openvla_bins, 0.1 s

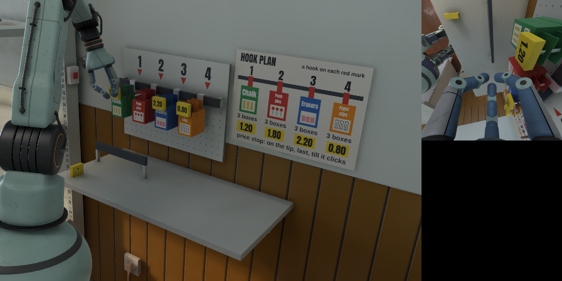R -330 -156 1384, 27 92 29, 89 -36 29, 12, tips 0 -14 146, 12 7 146, -12 7 147. Base. Camera 626, 6 -94 -34

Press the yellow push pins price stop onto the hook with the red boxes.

116 143 129 133 146 141 22 128 128 128 128 128 128 127 128 128 128 128 128
